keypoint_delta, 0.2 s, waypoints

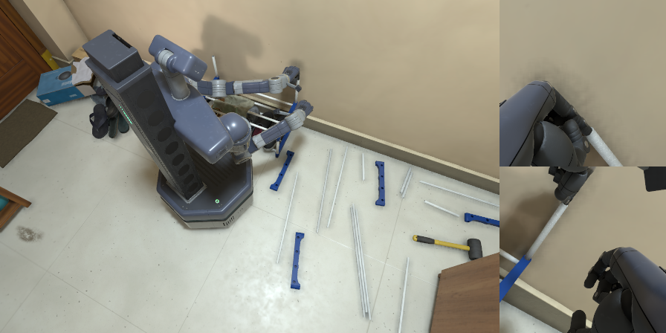R 208 1212 966, 15 94 31, 41 -34 84, 18, tips 17 24 106, 17 70 107, 6 43 74, -10 40 66, -22 39 59. L 196 1171 1163, 33 87 36, -41 48 -78, 0, tips 21 -44 80, 16 -55 126, 7 -43 74, -10 -40 66, -22 -38 60. Base. Camera 1586, -5 88 48, 100 5 0

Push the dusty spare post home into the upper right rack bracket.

R501501501497502495501499503t500500500m500500500r500499499l500500500 L500522504492505494493506495t501500500i502515495m500500500r500500500l500500501 B500500500
